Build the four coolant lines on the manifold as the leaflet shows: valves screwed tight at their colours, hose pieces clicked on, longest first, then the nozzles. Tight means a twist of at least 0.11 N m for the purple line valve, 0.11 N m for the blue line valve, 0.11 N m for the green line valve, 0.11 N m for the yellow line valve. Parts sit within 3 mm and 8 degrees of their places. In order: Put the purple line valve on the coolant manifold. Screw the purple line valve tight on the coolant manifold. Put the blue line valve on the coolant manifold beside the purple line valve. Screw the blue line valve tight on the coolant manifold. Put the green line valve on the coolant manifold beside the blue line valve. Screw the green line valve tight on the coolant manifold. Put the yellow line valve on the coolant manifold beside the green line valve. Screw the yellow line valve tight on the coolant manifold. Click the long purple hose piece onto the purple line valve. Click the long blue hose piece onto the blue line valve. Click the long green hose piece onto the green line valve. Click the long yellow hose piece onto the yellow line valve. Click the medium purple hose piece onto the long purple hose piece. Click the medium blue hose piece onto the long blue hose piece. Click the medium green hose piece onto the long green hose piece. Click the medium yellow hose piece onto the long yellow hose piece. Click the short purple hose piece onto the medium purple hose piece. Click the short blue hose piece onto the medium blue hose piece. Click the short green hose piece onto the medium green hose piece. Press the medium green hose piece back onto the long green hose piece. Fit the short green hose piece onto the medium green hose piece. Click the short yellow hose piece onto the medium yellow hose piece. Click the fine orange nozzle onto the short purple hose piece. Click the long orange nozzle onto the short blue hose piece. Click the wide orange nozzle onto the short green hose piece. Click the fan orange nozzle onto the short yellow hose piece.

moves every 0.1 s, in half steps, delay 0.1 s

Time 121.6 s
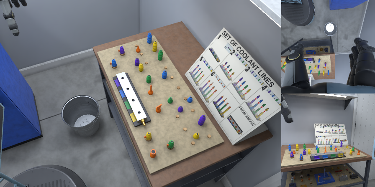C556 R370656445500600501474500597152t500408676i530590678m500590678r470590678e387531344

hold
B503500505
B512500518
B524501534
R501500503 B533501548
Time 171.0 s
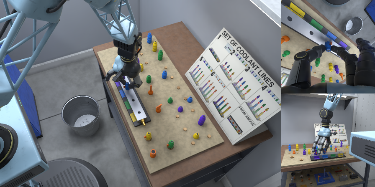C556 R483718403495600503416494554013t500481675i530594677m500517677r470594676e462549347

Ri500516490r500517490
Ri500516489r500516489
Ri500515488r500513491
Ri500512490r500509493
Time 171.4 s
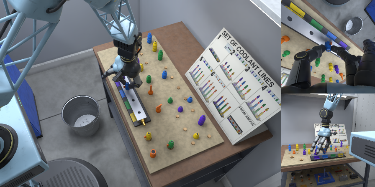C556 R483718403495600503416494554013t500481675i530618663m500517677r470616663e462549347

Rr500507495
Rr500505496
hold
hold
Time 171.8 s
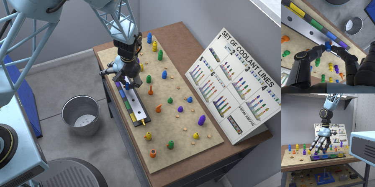C556 R483718403495600503416494554013t500481675i530626656m500517677r470626656e462549347

R501506498498524499500
R501504498498552499500
R500504497500580500500
R501504496500602500500
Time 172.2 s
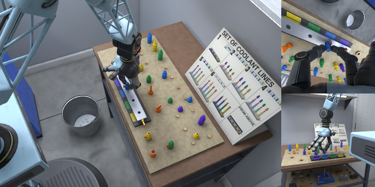C556 R483718403496600504433495574013t500481675i530626655m500517677r470626656e459548349

R501504496500612500500
R500504497500612500500
R498504496498612499500
R498504496498614499500
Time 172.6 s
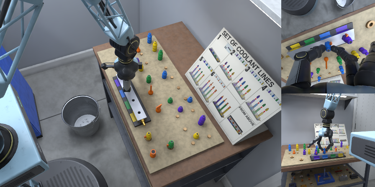C556 R483718402500600506510494599013t500481675i530626655m500518677r470626656e451546357

R498504496500614500500e443500557
R500504497500612500500
R498504499497612500500
R498504499497612500500
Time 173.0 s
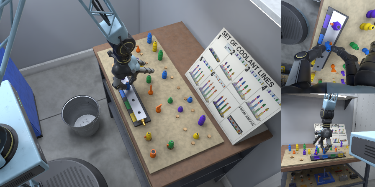C556 R482718402504600504581494558013t500481675i530626655m500517677r470626656e439545368

R498504499500610500500
R498504499500608500500
R498504499499606502500
R500504500497604500500
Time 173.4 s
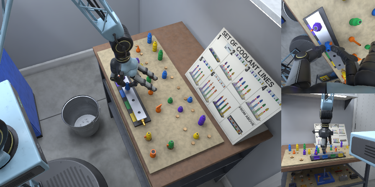C556 R482719402505600500598495479013t500481675i530626655m500517677r470626656e427547380

R500504500497602500500
R500504500500602500500
R501504498500602500500
R503504500499600502500e458538551
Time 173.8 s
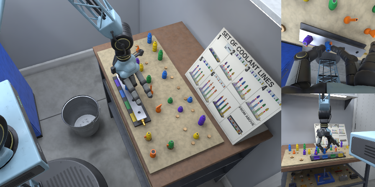C556 R482719402503600496555495417013t500480675i530626655m500517677r470626656e417553390

R503504500499598502500
R503504500500598500500
R503504500500596500500
R503504500499580502500e478532533
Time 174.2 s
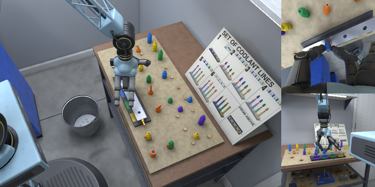C556 R483719402500600495484495401013t500480675i530626655m500517677r470626656e409560400

R503504500499562502500
R503504500500536500500
hold
hold
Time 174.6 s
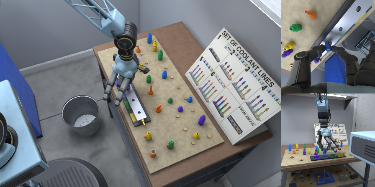C556 R483719402497600495448494415013t500481675i530626655m500517677r470626656e405564405

Rt500521491m500467484
R501502498t500508497m500487495
R501500498t500499500m500499500
R501498498m500501500
R501488498
R501480498500494500500t500500499
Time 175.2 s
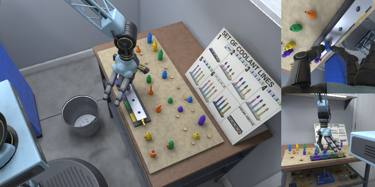C556 R483718402497600495448494415017t500478675i530626655m500519677r470626656e405564404

R500480500497462500500t500498500m500503500
R499488504494428501500t500493500i500499501m500507500r500499501
R497494510492406501500t500493501m500507501e498486489
R494498511490396500500
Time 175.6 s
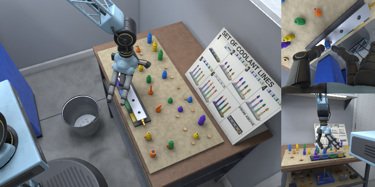C556 R483715402499600493474493404021t500477675i530626655m500522677r470626656e405560402

R494500508491392498500
R496500502495392496500m500501500
R497500498498396496500m500501500
R496500495500400497500
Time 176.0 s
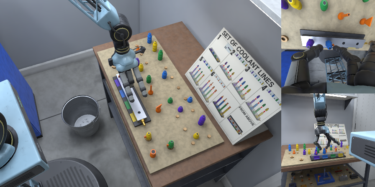C556 R482715404507599488552486416031t500472675i530625656m500526678r470625657e406555397

R498500496500404500500
R501498496500406500500t500499500
R501498496501410498500
R500498497501416498500
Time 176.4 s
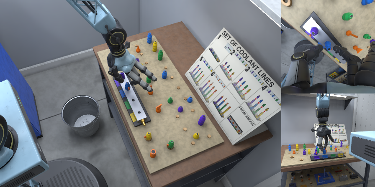C556 R482715403514599496596486475031t500472676i530625656m500527678r470625657e416547385

R499500494500422500500
R501500496502426501500
R502500494502428501500
R504498495502428501500
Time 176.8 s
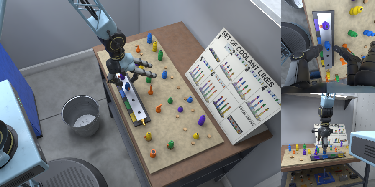C556 R481715403514599505592485535032t500471676i530625656m500527678r470625657e428542372

R502500497499428502500
R502500497499430502500
R502500497502430501500
R502500497502426501500
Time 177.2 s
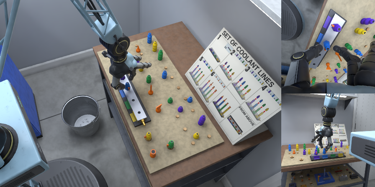C556 R482715403509599511560486579032t500471676i530625656m500527678r470625657e440541361

R505500496500424503500
R504502498500424503500
R504502498500418503500
R504502498500414503500
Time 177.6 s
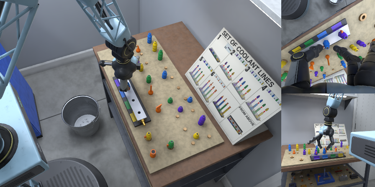C556 R482714403502599514506486599032t500471676i530625656m500527678r470625657e452543349

R503500500500408503500
R503502500500398503500
R504502501502392501500
R503502502502392501500
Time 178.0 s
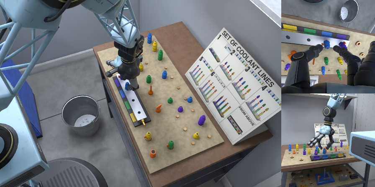C556 R482714403491599511439486578032t500471676i530625656m500527678r470625657e466548337

R500502503499392502500
R500502503499392502500
R500510503499396502500
R499522502500400500500
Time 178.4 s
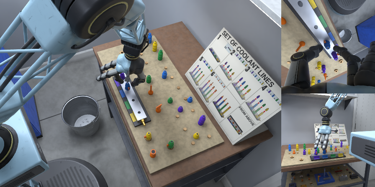C556 R483715403486599501401486507032t500471676i530625656m500527678r470625657e477557329

R498526503500422500500
R498524503500456500500
R499518502500484500500
hold
